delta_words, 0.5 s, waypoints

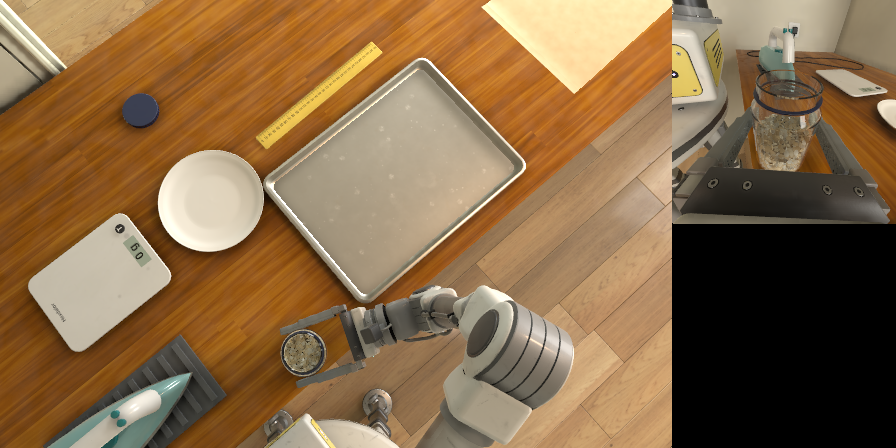R -72 1000 -9, -92 24 -31, -32 0 95, 80. Camera 1062, 0 98 22, 100 0 0

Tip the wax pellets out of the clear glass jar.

R right 0 tipright 1 close 15
